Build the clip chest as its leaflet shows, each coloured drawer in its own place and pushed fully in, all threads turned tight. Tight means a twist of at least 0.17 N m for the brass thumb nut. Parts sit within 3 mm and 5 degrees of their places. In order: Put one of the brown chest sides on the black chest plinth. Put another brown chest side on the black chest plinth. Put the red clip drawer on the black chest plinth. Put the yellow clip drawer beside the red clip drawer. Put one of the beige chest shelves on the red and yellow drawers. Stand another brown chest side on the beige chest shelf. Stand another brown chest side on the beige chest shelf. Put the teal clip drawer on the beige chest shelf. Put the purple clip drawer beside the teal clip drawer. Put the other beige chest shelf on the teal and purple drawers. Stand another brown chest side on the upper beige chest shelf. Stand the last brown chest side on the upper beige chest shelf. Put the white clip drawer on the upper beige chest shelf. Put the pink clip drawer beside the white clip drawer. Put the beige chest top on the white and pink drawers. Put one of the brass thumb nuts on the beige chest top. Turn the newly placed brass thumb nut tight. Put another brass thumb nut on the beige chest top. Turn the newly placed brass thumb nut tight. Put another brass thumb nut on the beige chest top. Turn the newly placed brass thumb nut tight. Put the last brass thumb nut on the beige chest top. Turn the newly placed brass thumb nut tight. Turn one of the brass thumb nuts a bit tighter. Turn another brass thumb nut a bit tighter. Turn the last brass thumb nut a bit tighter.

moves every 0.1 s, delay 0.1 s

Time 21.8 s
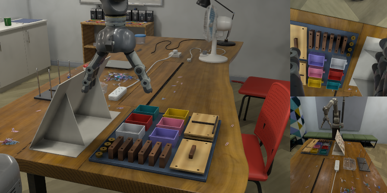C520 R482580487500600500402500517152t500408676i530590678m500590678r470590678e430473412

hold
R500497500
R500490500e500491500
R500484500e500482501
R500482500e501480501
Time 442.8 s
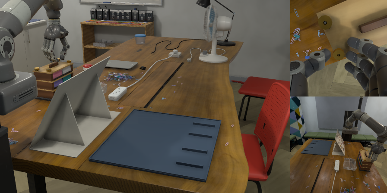C520 R386609690500600500442500418030t500472676i530525678m500526678r470525678e400517595

R500502500500481500500
R501501500500491500500
R500500500
R499500500500500500500
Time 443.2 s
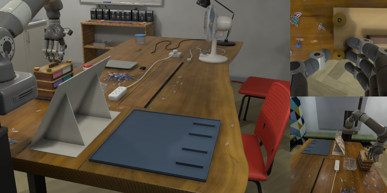C520 R385609690500600500463500407030t500472676i530525678m500526678r470525678e400517596

hold
Rt500505500i500495500m500495500r500495500
R500499499500502500500
R500499499500506500500t500505500i500495500
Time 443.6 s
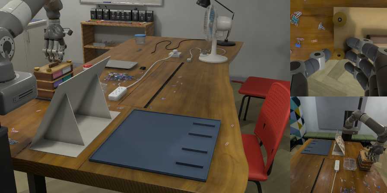C520 R385609690500600500462500408025t500475676i530522678m500523678r470522678e400517596

R500500500500515500500t500505500i500495500m500495500r500495500
R500500500500525500500t500502499i500499500m500499500r500499500
R500500500501535500500t500505498i500498499m500498499r500498499
R500500500501543500500t500508497i500497499m500496499r500498499
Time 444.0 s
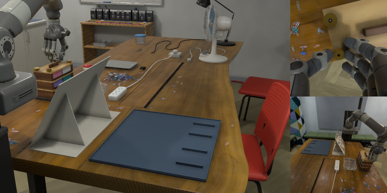C520 R385609690500600500431500427021t500477676i530519678m500521678r470519678e399516595

R500500499500547500500t500509497m500495498r500497499e486495500
R500500500500550500500t500509497i500497499m500494498r500497499
R499499500500550500500i500497499m500493498e486495500
R500499500500550500500
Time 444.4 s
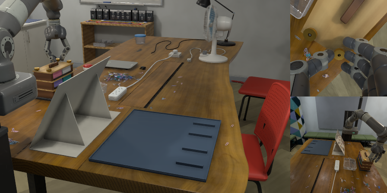C520 R385609690500600500400500494019t500479675i530516677m500521678r470516677e393514595

R500499500500550500500r500499500
R500499500500551500500
R500499500500551500500m500492498r500499500
R499499500501550500500
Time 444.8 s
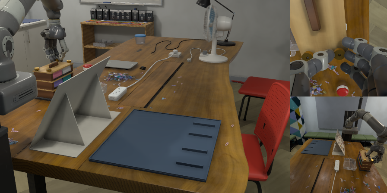C520 R385609690500600500425500566019t500479675i530515676m500522678r470515676e389513595

R500500500501550500500
R500499501500550500500
R500499501500550500500
R500500501500551500500
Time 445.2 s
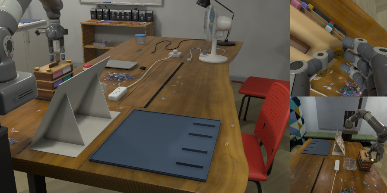C520 R385609690500600500492500600019t500479675i530514676m500521678r470515676e385512595

R500499500500551500500
R501499501500550500500
R501500501500550500500
R501500500500552499500
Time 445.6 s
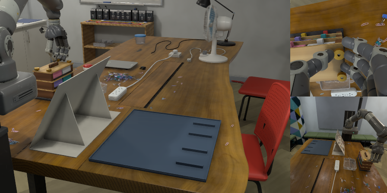C520 R385609690500600500565500576019t500479675i530514676m500521678r470515676e381513596

R501499500500553499500
R501499500500553500500
R501500500501553500500
R502500500500553500500
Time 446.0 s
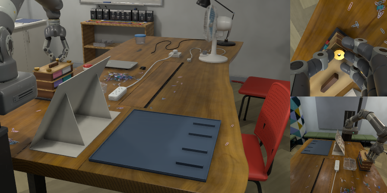C520 R385609690500600500599500515019t500479675i530514676m500521678r470515676e377513596

R501499500500552500500
R501500500500552499500m500492497
R502499499500553499500
R501499499500553500500
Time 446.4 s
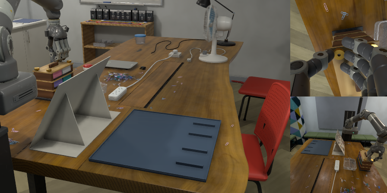C520 R385609691500600500572500431018t500479675i530514676m500521678r470515676e371515596

R501500499500553500500
R501500499500553500500
R501499499500553500500
R501499499500553500500t500508498
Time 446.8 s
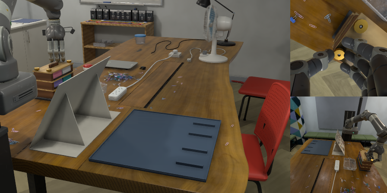C520 R385609691500600500499500400019t500479675i530514676m500521678r470515676e366517596

R501500499500548500500
R500499499500538500500
R500499499500524500500
R500499499500511500500
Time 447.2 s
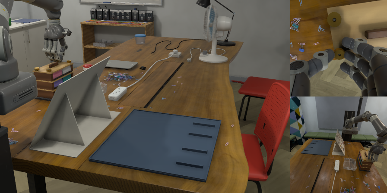C520 R385609691500600501444500417018t500480676i530514676m500521678r470515676e362519596

hold
Rt500507498m500491497
hold
R500499499499497500500t500504499m500495499
R500498499499493500500t500501500m500499500
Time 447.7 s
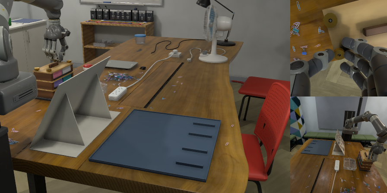C520 R385609691500600500442500418019t500479676i530514676m500521678r470515676e362519597

R500498499500485500500t500499500i500502500m500502500r500502500
R500498499500474500500t500497500i500503500m500503500r500503500
R500499500500463500500t500496499i500505500m500504499r500505500
R499500500500454500500t500495499i500507500m500505499r500506500
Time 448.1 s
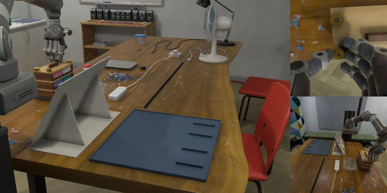C520 R385609690500600500470500405023t500477677i530516676m500523679r470517676e365518596

R500500500500449500500t500495499i500507501m500502500r500506501
R501500500500447500500t500497500i500506501r500505501
R501499500500446500500i500504501r500504501
R500499499500447500500m500499500r500503501
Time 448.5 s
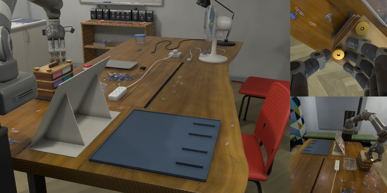C520 R385609690500600500547500412031t500472676i530523677m500526678r470523677e369515596

R500500500500447500500
R500500500500447500500i500501501
R500500500500447501500
R500500500500447501500
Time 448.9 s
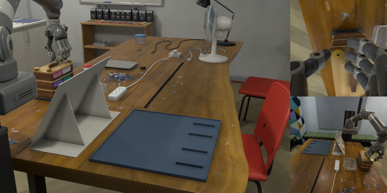C520 R385609690500600500597500474030t500472676i530525678m500526678r470525678e374513595

R501500500500448500500
R500500500500449500500
R499499499500449500500
R500499500500449500500
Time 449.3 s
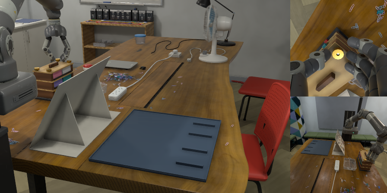C520 R385609690500600500586500552030t500472676i530526678m500526678r470525678e379512595

R500500500500450500500
R501500500499450500500
R500500499499449500500
R500500500500449500500
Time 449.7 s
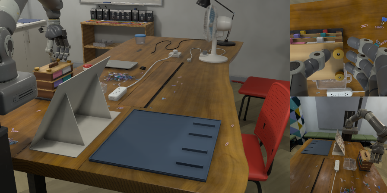C520 R385609690500600500524500597030t500472676i530526678m500526678r470525678e384513595

R500500500500450500500
R500499500500450500500
R500500500500449500500
R500500500500449500500
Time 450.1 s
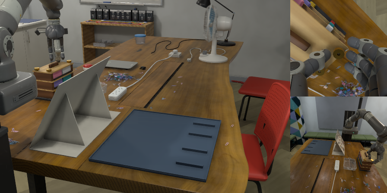C520 R385609690500600500458500591030t500472676i530526678m500526678r470525678e387512595

R500500499500450500500
R500500500500450500500
R500500500500450500500
R500500500500450500500
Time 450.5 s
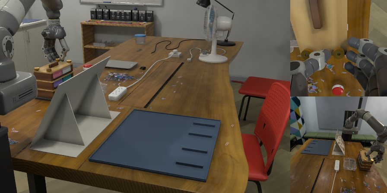C520 R385608690500600500403500525030t500472676i530526678m500526678r470525678e392513595

R500500500499449500500
R501500500499449500500
R500501500500450500500e518507500
R500500500501454500500e522507499
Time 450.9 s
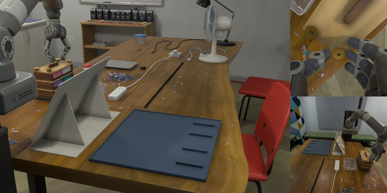C520 R385609690500600500414500449030t500472676i530526678m500526678r470525678e397515595

R501499500500460500500
R499500500500468500500
R498501500500476500500
R501501500500485500500
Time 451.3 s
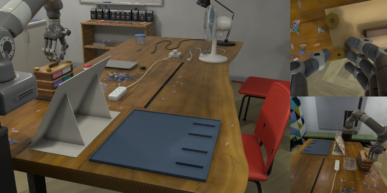C520 R385609690500600500451500413030t500472676i530526678m500526678r470525678e400517595

R501501500
hold
hold
hold
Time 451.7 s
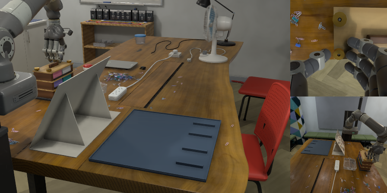C520 R385609690500600500463500407030t500472676i530526678m500526678r470525678e401517595

R500499500500502500500t500505500i500494500m500494500r500495500
R500499500500505500500
R500500500500514500500t500505500i500494500
R500500500500524500500t500505500i500496500m500495500r500495500
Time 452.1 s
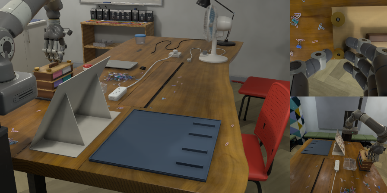C520 R385609690500600500453500412022t500476676i530520678m500521679r470521678e400517595

R500500500500534500500t500501499i500499499m500498499r500499500
R500500500500542500500t500504498i500498498m500496498r500499499
R500500500500547500500t500507497i500497499m500495498r500498499e487494500
R500499500500550500500t500508497i500497499e482492499
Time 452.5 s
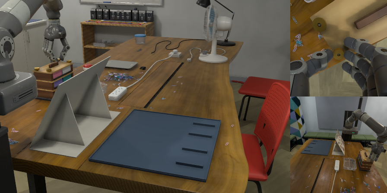C520 R385609690500600500411500455020t500478675i530518677m500521678r470519677e397515595

R500499500500550500500i500497499m500494498r500497499
R500499500500550500500t500507498m500493498
R500499500500550500500i500498500
R500499500500551500500
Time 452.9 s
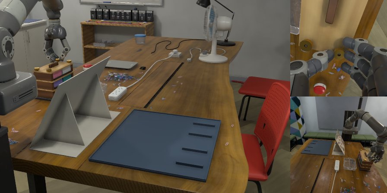C520 R385609690500600500405500530019t500479675i530515676m500521678r470516676e391514595

R500499500500551500500t500507498m500492498
R500499500500550500500r500499500
R500499500500550500500i500499500
R500499500500550499500
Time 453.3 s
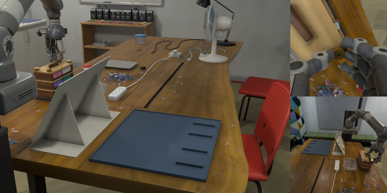C520 R385609690500600500445500584019t500479675i530514677m500521679r470516676e389513595

R500499501500550499500t500508498r500499500
R500499501501550500500m500491497
R501500500501550500500
R501500500500551500500t500509497
